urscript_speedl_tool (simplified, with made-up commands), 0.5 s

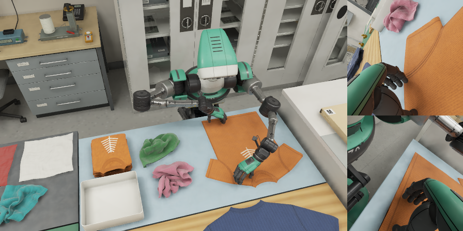R 245 1251 1192, -2 100 9, 97 -1 24, 55, tips 15 12 124, 21 82 125, 4 82 125, -12 84 122, -28 85 109. L 348 1254 787, 4 97 -25, 97 2 24, 55, tips 15 -12 124, 21 -82 125, 4 -82 125, -12 -83 121, -28 -85 109. Base. Camera 2077, 0 71 70, 100 1 0

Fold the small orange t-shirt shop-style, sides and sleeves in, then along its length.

right: speedl(in_tool([0.000, -0.001, 0.010, 0.00, 0.00, 0.00]), a=5)
right: rq_move(107)
right: set_thumb([0.000, 0.000, 0.000])
right: set_index([0.000, 0.000, 0.000])
right: set_middle([0.000, 0.000, 0.000])
right: set_ring([0.000, 0.000, 0.000])
right: set_little([0.000, 0.000, 0.000])
left: speedl(in_tool([0.001, 0.002, 0.013, 0.00, 0.00, 0.00]), a=5)
left: rq_move(106)
left: set_thumb([0.000, 0.000, 0.000])
left: set_index([0.000, 0.000, 0.000])
left: set_middle([0.000, 0.000, 0.000])
left: set_ring([0.000, 0.000, 0.000])
left: set_little([0.000, 0.000, 0.000])
set_base([0.000, 0.000, 0.000])
